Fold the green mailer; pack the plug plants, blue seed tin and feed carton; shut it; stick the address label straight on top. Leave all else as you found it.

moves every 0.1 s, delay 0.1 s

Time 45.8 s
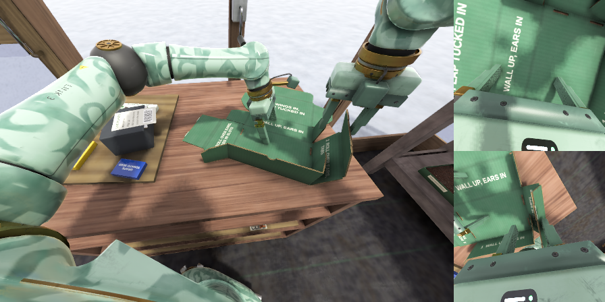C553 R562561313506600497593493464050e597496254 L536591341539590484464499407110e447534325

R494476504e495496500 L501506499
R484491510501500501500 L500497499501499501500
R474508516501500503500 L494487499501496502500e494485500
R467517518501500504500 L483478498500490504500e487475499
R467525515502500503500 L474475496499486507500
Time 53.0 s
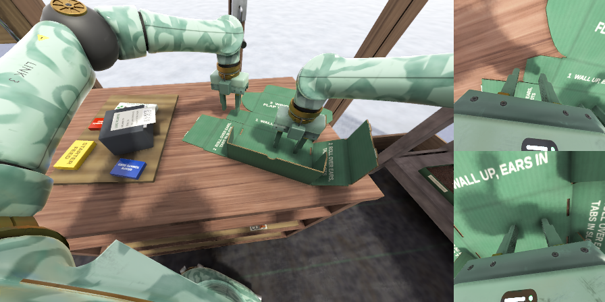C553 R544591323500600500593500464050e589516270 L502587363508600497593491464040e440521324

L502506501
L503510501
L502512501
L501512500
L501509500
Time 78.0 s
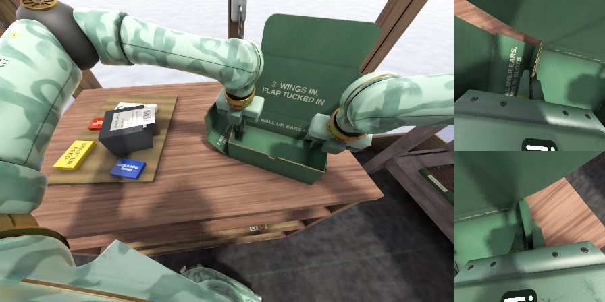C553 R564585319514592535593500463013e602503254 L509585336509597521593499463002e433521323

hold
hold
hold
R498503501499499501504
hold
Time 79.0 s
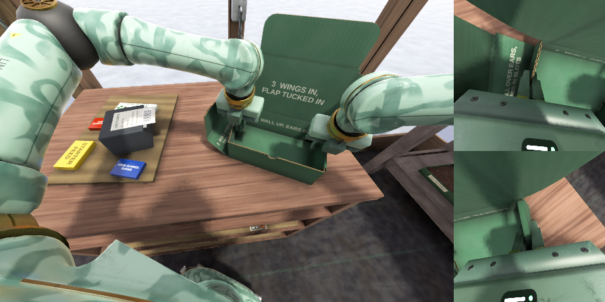C553 R564585319514593535593499464010e603503254 L509585336509597521593499463002e433521323

hold
hold
hold
hold
R498503501500500501500 L499504501499500501512
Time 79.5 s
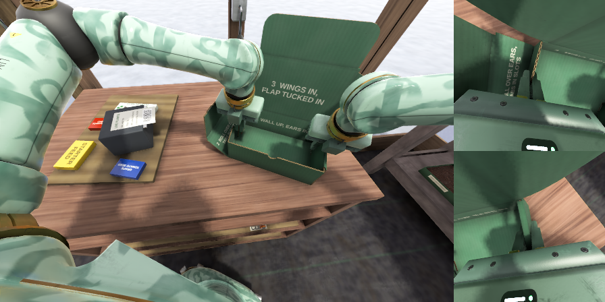C553 R564585319514593535593499464009e602503254 L509585336509597521593499464002e433520323

L499502501
R498504501 L499492501
L499477501500499500500
L500462500500500499500
L499454501500500497500
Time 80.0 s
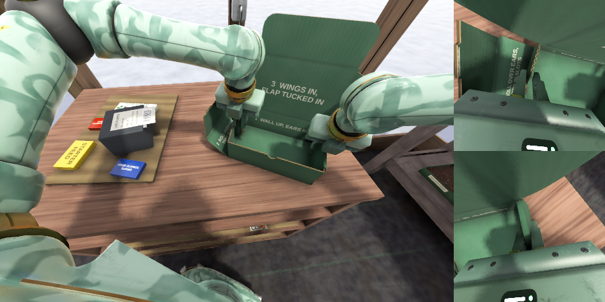C553 R564585319514593535593499463009e603503254 L508578337509597521593499464014e432518322

L494454504501500496500
L487458508501500495500
L477467514502500493500
L467475519504499492500
L461482522504499491500
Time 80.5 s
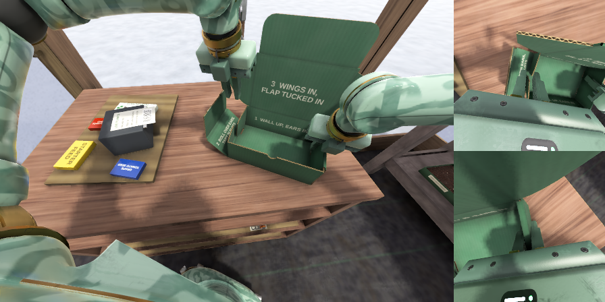C553 R564585319514593535593499463009e602503254 L501556341519595524593490463014e422509318

L461487522503499491500
L461500521501499492500
L462513518499499493500
L465524515498500494500
L471532511498500494500
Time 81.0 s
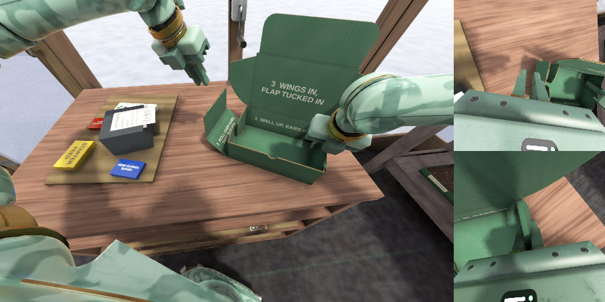C553 R564585319514593535593499463009e603503254 L480556351533590527591477465014e398519310

L486539506498500495500
L500544500498500496500
L512543495498500496500
L516537493499500495500
L511522495499500497500
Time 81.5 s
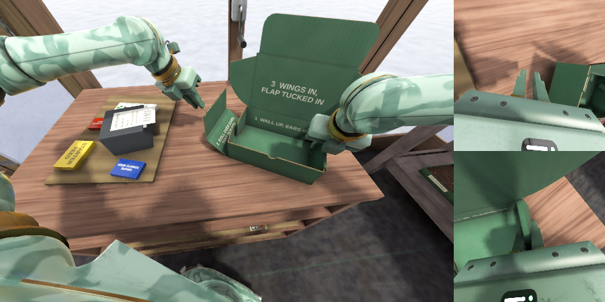C553 R564585319514593535593499463009e603503254 L477577352541588524588468466014e391531306

L504507498
hold
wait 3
L500499500
hold
hold
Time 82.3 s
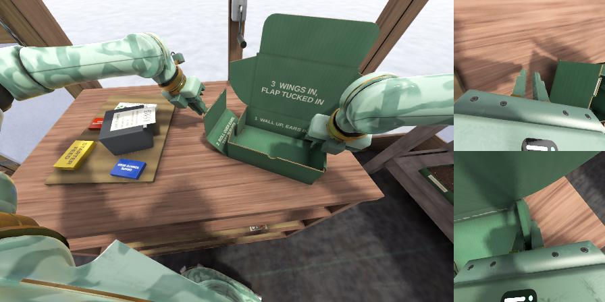C553 R564585319514593535593499463009e603503254 L479581352543587523588466466014e391533307

hold
L515503494497500493536
L529506488494501485500
L533505487493501483500
L530500488493501483500e502507502
L528495489493500483500
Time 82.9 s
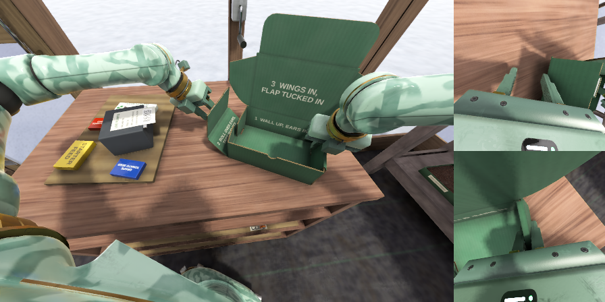C553 R564585319514593535593499463009e603503254 L489582348557580518581450468050e392536308

L525489490494500483500
L520482492496500488500
L516478494498500494500
L518481493499500499500
L522486491500500501500
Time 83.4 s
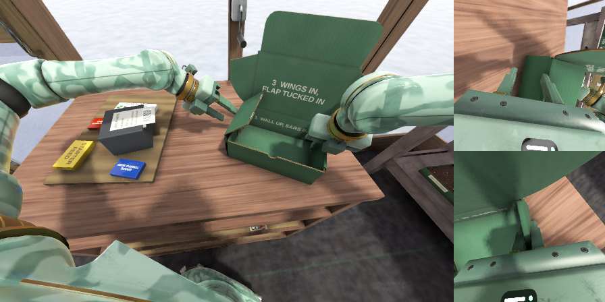C553 R564585319513593535593501463009e603503254 L501575343574566511566430474050e394538309

R500503500499499500500 L525492489501500503500
L526495489502500505500
L519499492504500509500
L510503497506500513500e525482511
L505503499507500516500
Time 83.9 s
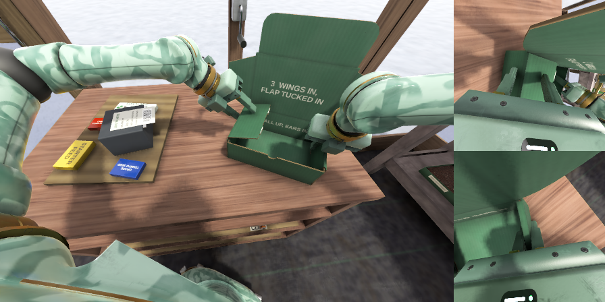C553 R564585319514593535593499464009e603503254 L513571338568572513572437472051e405533316

R499503500 L504504499507500517500
L504504500507500517500
L503504500507500517500
L503505500507500517500
L502506500507500517500
